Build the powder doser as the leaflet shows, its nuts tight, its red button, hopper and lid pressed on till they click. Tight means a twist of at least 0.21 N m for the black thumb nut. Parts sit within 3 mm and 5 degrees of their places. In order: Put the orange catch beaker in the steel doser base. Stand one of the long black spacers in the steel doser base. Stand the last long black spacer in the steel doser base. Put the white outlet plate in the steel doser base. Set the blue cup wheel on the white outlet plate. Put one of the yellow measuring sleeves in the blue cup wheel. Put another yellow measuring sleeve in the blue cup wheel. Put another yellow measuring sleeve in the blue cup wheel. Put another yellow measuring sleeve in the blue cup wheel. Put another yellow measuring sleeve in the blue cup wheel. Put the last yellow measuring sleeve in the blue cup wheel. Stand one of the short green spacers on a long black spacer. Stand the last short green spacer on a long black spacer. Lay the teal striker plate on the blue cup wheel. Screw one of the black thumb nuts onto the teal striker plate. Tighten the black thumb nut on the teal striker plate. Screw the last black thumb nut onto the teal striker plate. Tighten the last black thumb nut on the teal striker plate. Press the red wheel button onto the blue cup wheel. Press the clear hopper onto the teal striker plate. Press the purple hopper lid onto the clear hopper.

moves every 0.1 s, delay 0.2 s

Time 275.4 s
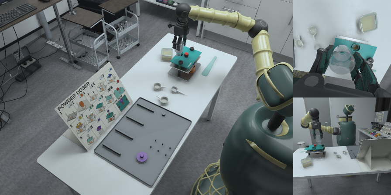C548 R553735574500600499561501580055e669710571

R505503521
R502503510
hold
hold
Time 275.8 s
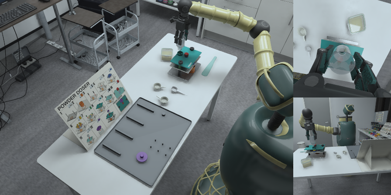C548 R556737584500600499561500579055e671711571

hold
hold
hold
R499499499
hold
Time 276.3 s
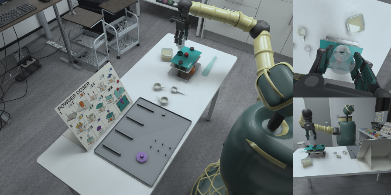C548 R555737584500600500561500579055e671711571

R499499499
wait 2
R502506497
R504513495e507509502
R503514497e506510502
R501512499
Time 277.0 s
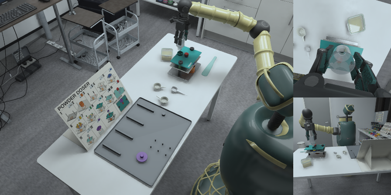C548 R556739583500600500561500579055e672712571

R500509499
R500507499
R500507499
R500507499
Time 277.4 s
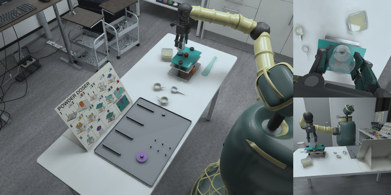C548 R556744583500600500561500579055e673714572

R500504499
R500501499
hold
hold
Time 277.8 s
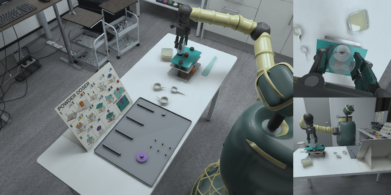C548 R556746583500600500561500579055e674715572

R500505499
R500508499
R500511500
R499514500499500500500
hold
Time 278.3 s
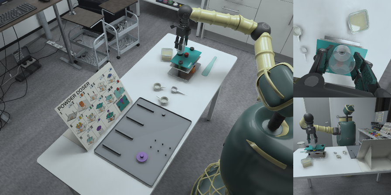C548 R556746583500600501561500579055e674715572

R500514500
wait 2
R500509500
R500505500
R500503499
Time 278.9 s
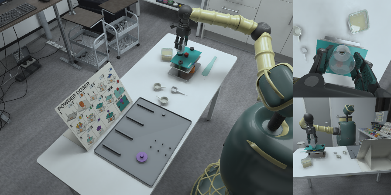C548 R556746583499600500561500579055e674715572

R500502499500500500513
R500501499
hold
hold
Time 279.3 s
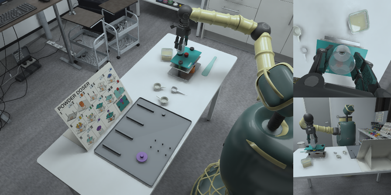C548 R557747583500600500561500579069e674715572

R499498499
R500491500e497501501
R500482499
R500474498
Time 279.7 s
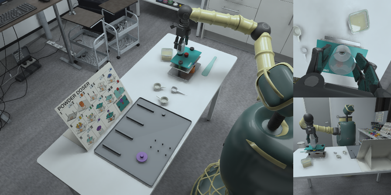C548 R556745583499600500561500579068e674715572

R498470495
R495477486e494480494
R492488477500500499462e494480494
R489496467e492487496
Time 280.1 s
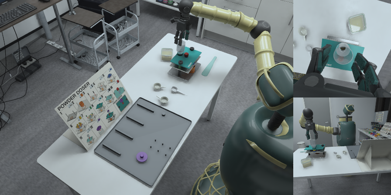C548 R555734580499600500561501579068e672709570

R486503459e490492498
R484508454e487494499
R482510452e484492498
R482512451e483493498
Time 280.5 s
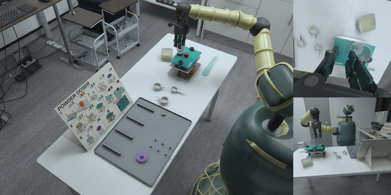C548 R550735563500600500561500579030e667704569

R483513451e481494498
R483514452e479495498
R483514452e477494497
R482513451e475491495
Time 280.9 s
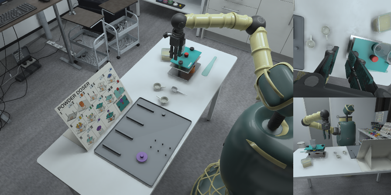C548 R542740542500600501561499579030e658701568

R482513451e473491494
R483514451e470491493
R483514452e470491493
R483514451e468491491
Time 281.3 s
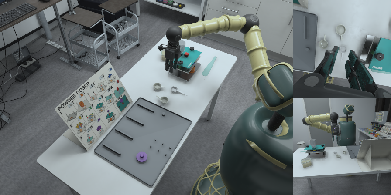C548 R534747521501600501561499579030e646696565

R482514451e466492489
R482513452e464493488
R482513452e463493487
R483514451e462493485
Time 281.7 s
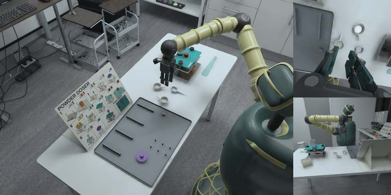C548 R527753499501600501561499579030e630692560

R483514451e462494483
R482514452e461494481
R482513452e461495479
R483513451e461496477
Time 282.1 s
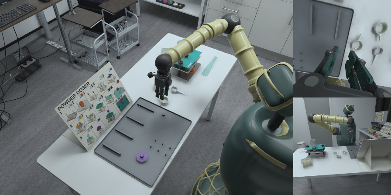C548 R519759478501600501561499579030e613689552

R483514451e460497475
R482514452e460498474
R482514452e461499472
R483514452e462500470
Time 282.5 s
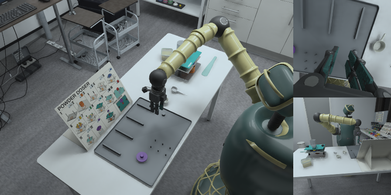C548 R511765456501600501561499579030e595687541

R483513451e463501468
R482513451e463502466
R482514452e464504466
R482514452e466505464
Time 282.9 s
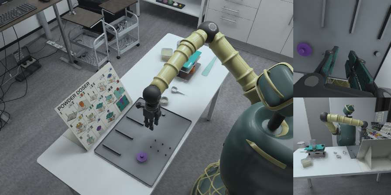C548 R504771435501600501561499579030e578687526

R483513452e468505463
R483513453e470506463
R484512456e473507465
R488510466
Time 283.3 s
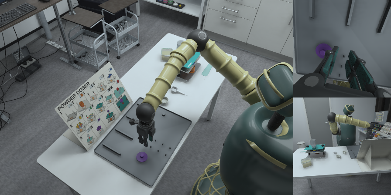C548 R496777414501600501561499579030e563689509

R491506478
R496502490
R498500497499500500500
hold
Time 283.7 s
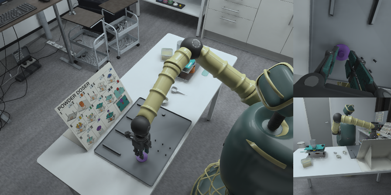C548 R493781403500600501561499579030e557690500

hold
hold
hold
R501500501
hold
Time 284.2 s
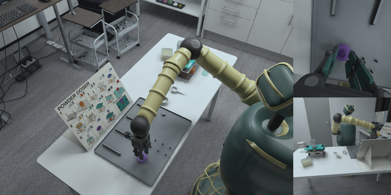C548 R492780403500600500561500579030e557691500

hold
hold
R500508500
R500515500e496508501
R500516500e495510501
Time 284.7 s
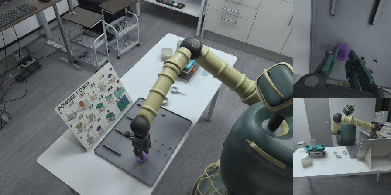C548 R493781403500600500561500579030e556691500

R500513500e496507500
R501507500e498503499
R500502500e500500499
R500500500
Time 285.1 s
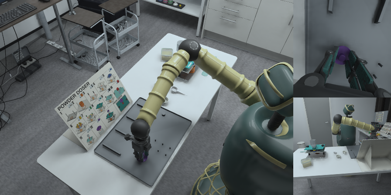C548 R493787403501600500561500579030e555694501

R500500500500500500480
hold
hold
hold
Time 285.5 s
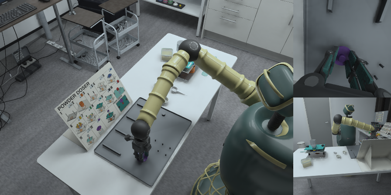C548 R493788403501600500561500579025e555694500

R500498500
R501491500500500500493
R502483503e505494504
R504482511e509493511
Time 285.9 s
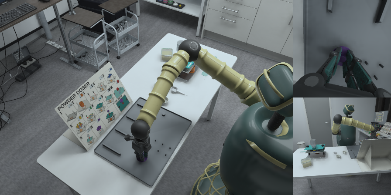C548 R493787404501600500561500579015e556693500

R507485521500500500500e514493518
R511488532e520494528
R514491541e525495535
R516492547e529496538
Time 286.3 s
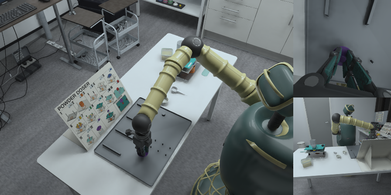C548 R495780410500600500561500579015e562690509

R517492550e532498539
R518492551e534499538
R518493550e535500537
R517493550e536501535
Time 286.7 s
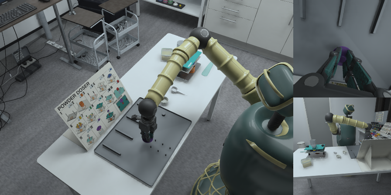C548 R502776431500600500561500579015e576689526

R517493550e537501533
R517492551e539502532
R517492551e540504530
R517492551e540505528
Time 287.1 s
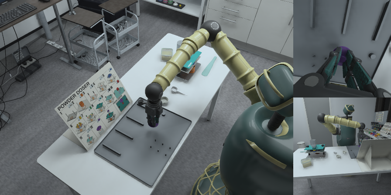C548 R510773454500600499561500579015e593690542

R517493550e541506527
R517492550e541506524
R517493551e541507522
R517494551e541509521
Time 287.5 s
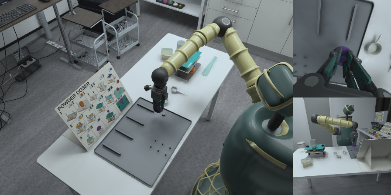C548 R518770476500600499561501579015e612693554

R517495551e540510519
R517494551e539510516
R517492550501500500500e539510514
R517486548e537507511
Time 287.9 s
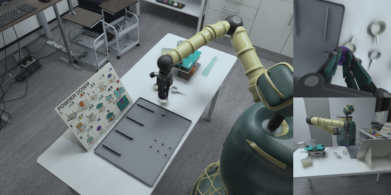C548 R526767499500600499561501579015e631697563

R516479546e534504508
R515474545e531504506
R514473544e529502504
R514473545e526500502
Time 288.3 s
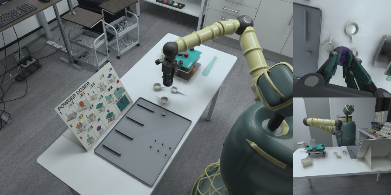C548 R534760520500600499561501580015e647700567

R515472544e524502502
R515472544e522503502
R515473544e519501501
R514473544e517500500
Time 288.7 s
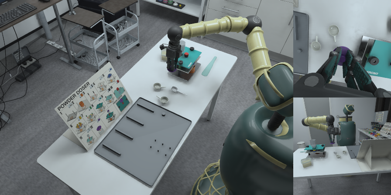C548 R540748540500600499561501580015e659702568

R514473545e515501500
R515475546e513501500
R516478546e512501500
R516482546e510502500
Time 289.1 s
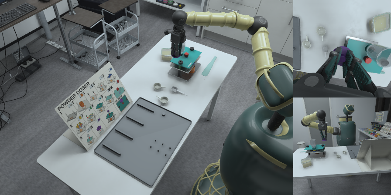C548 R547736560500600499561501580015e666702568

R514487544e508503500
R511492535e505501500
R507495524e503501500
R503496511e501500500
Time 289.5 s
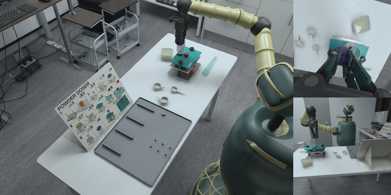C548 R554730580500600499561501579015e670704569

hold
hold
hold
hold
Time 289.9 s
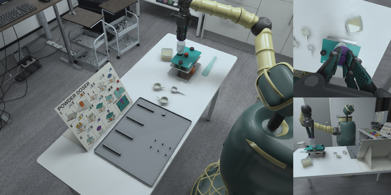C548 R556729584500600500561500579015e671704569

hold
R499499499
hold
R499499499
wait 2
R502507497
R504513495
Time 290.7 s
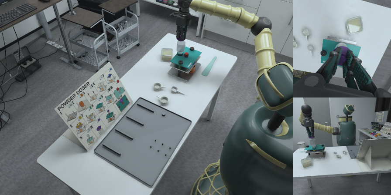C548 R555729584500600500561500579015e670704569

R503513497
R501511498
R500509499
R500507500
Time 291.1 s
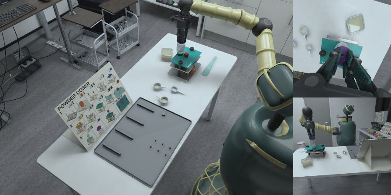C548 R556734583500600500561500580015e673706569

R500504500
hold
hold
R500504499
R500508499
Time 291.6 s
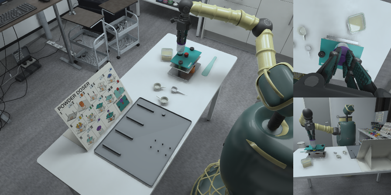C548 R556736583500600500561500579015e673706569

R500511499e501506502
R499513499e500508503
R500514499
hold
